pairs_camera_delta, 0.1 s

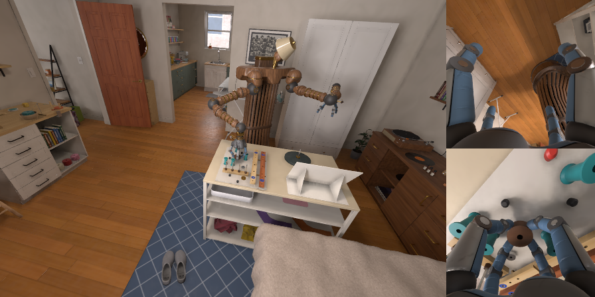R 130 68 1666, -6 85 53, 99 11 -7, 47, tips 0 -34 178, 32 0 178, 1 32 179, -34 0 178. L 1202 -425 2153, -5 85 53, 6 53 -84, 195, tips 0 110 179, 110 0 179, 0 -110 179, -110 0 179. Base. Camera 1790, 6 -85 -53

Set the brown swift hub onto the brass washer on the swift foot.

R: position x=+16 y=-36 z=-22 rotation rx=+0.1 ry=+0.0 rz=+0.0 grip=-15 thumb thumb_x=+0 thumb_y=+20 thumb_z=-10 index index_x=-27 index_y=+0 index_z=-14 middle middle_x=-2 middle_y=-29 middle_z=-15 ring ring_x=+27 ring_y=-1 ring_z=-13 | L: position x=+0 y=+0 z=+0 rotation rx=+0.0 ry=-0.1 rz=+0.1
